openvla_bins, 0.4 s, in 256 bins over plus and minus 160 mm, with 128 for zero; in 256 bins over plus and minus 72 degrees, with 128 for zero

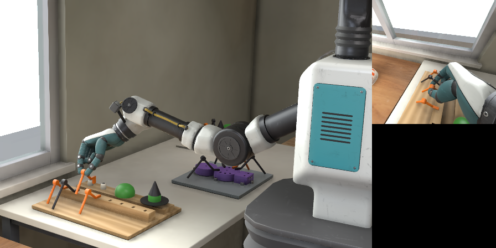R -278 127 1698, -34 90 -27, -84 -16 51, 0, tips 15 35 124, 16 57 126, 6 44 69, -10 40 61, -21 39 55. Base. Camera 663, 3 -97 -24

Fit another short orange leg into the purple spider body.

201 112 164 128 122 128 0 129 128 129 128 128 128 128 128 125 128 129 126 127 129 126 128 128 128
